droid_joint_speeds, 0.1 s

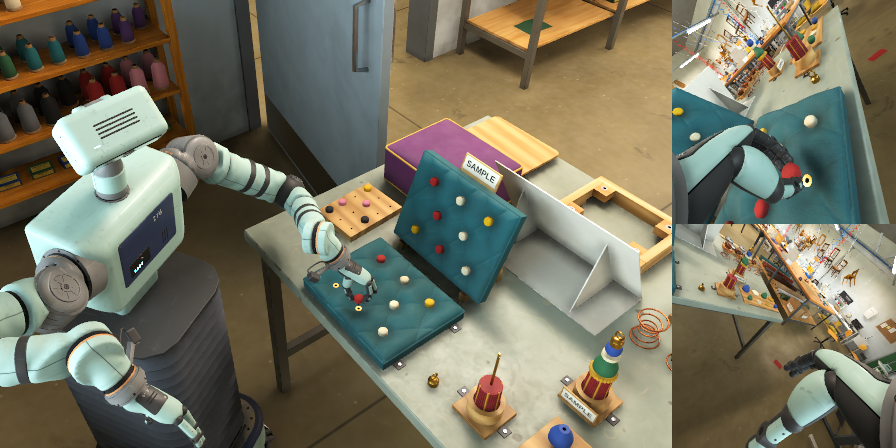R joints 55 120 -35 130 113 -65 60, 403 -355 312, 0 0 -100, 100 0 0, 81, tips 13 -10 103, 18 89 104, 3 90 105. L joints 35 43 -30 116 58 -113 97, 499 220 71, 0 0 -100, -97 -23 0, 18, tips 13 -24 104, 18 -55 105, 4 -55 105. Torso joints 241. Base. Camera 863 -737 1255, -30 67 -68, 92 40 -1

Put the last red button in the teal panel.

[0.00, 0.00, 0.00, 0.00, 0.00, 0.00, 0.00, 0.00, 0.000, 0.000, 0.000, 0.000, 0.000, 0.000, 0.000, 0.000, 0.000, -0.05, -0.02, -0.07, -0.10, -0.18, 0.20, -0.09, 0.96, 0.000, 0.000, 0.000, 0.000, 0.000, 0.000, 0.000, 0.000, 0.000, 0.000, 0.000, 0.000, 0.00]
